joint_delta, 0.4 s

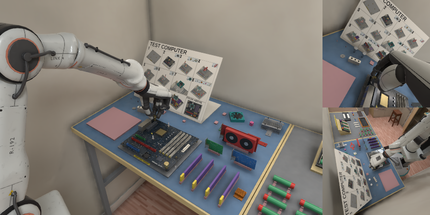R joints -24 18 107 -28 23 26, 647 258 54, 0 1 -100, 98 20 0, 6, tips 21 52 177, 34 79 178, 8 80 178, -14 61 80, -31 60 72. Torso joints 406. Base. Camera 165 -453 667, 49 67 -56, 79 -61 -4

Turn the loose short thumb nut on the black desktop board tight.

R437528456224696889494t502519494i498492497m499491496r500501500l501500500 B500500500
